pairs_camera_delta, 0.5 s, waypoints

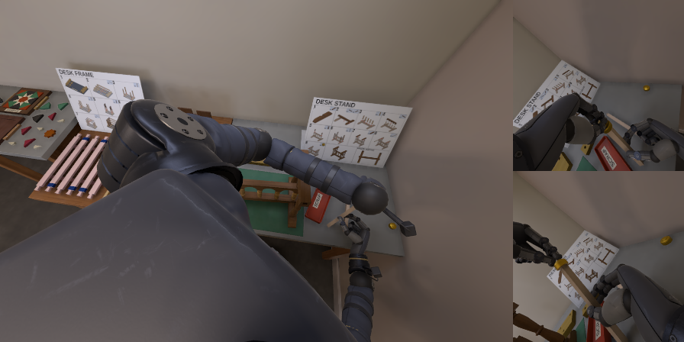R 342 175 717, -51 -75 42, 86 -44 25, 11, tips 16 24 125, 23 53 125, 6 48 124, -10 43 56, -22 42 51. L 350 101 620, 3 47 88, -75 60 -29, 0, tips 18 -48 122, 26 -58 127, 7 -51 125, -10 -41 60, -21 -40 54. Base. Head 54 61. Camera 802, 0 -48 -88

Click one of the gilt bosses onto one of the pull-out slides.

R: position x=+4 y=-2 z=+1 rotation rx=+0.0 ry=+0.3 rz=+0.1 grip=-11 thumb thumb_x=-4 thumb_y=+13 thumb_z=-3 index index_x=-1 index_y=-2 index_z=+0 middle middle_x=+0 middle_y=-1 middle_z=-1 ring ring_x=+0 ring_y=+0 ring_z=+0 little little_x=+1 little_y=+0 little_z=+0 | L: position x=-7 y=-28 z=-14 rotation rx=-0.3 ry=-1.0 rz=+0.7 grip=+30 thumb thumb_x=-3 thumb_y=+25 thumb_z=+2 index index_x=-1 index_y=-15 index_z=-1 middle middle_x=+0 middle_y=-18 middle_z=+1 ring ring_x=+0 ring_y=+1 ring_z=+6 little little_x=+0 little_y=+1 little_z=+5
